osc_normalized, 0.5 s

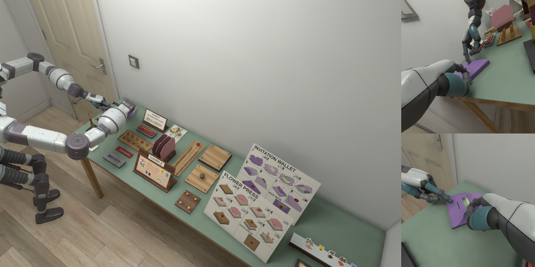R 783 -74 37, -45 14 -88, 62 76 -19, 0, tips 45 96 117, 39 134 151, 7 50 81. L 697 100 9, 28 -14 -95, -86 41 -31, 0, tips 45 -96 117, 40 -137 150, 8 -50 80. Base. Camera 576 -1624 1466, 34 59 -73, 89 -46 4

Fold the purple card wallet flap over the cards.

[0.085, 0.000, 0.235, -0.282, -0.369, 0.057, 1.00, 0.000, 0.000, 0.000, 0.004, 0.007, -0.004, 0.000, 0.000, 0.000, 0.001, 0.000, -0.004, 0.000, 0.000, 0.000, 1.00, 0.000, 0.000, 0.000, 0.000, 0.000, 0.000, 0.000, 0.000, 0.000, 0.000, 0.000, 0.000]
